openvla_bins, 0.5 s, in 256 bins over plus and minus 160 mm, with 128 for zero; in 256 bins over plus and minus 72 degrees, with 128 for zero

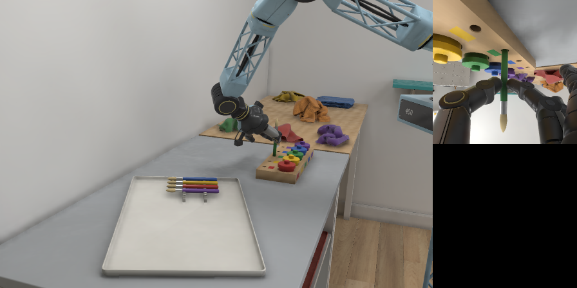R 199 -22 1717, 62 44 65, -61 -25 75, 5, tips 0 -16 175, 30 95 176, 0 12 178, -30 94 176. Base. Camera 510, 4 -97 -25

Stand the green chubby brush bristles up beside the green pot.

128 134 130 128 128 128 0 128 127 129 128 128 128 128 128 128 128 128 128 128 128 128
